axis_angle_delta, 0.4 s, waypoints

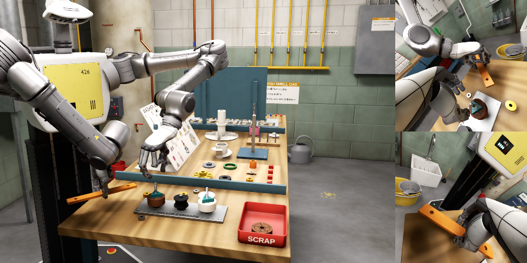R 425 -80 854, 0 0 -100, -98 20 0, 23, tips 15 31 134, 26 69 135, 7 70 135, -11 47 60. L 526 54 916, 0 0 -100, -5 100 0, 43, tips 14 -21 134, 25 -80 135, 6 -80 135, -11 -44 72. Base. Camera 1366 -557 1324, -70 67 -26, 69 72 -1

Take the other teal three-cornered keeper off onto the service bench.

right position: 0.0 0.0 0.0; gripper: 0.8; thumb: -0.2 2.0 -0.7; index: -0.2 -1.1 -0.3; middle: -0.1 -0.8 -0.3; ring: 0.0 -0.1 0.0
left position: -0.3 -0.1 -1.3; rotation: -0.63 0.61 -0.48 0.5; gripper: 4.3; thumb: 0.0 0.0 0.0; index: 0.0 -0.1 0.0; middle: 0.0 0.0 0.0; ring: 0.0 0.0 0.0
base: 0.0 0.0 0.0
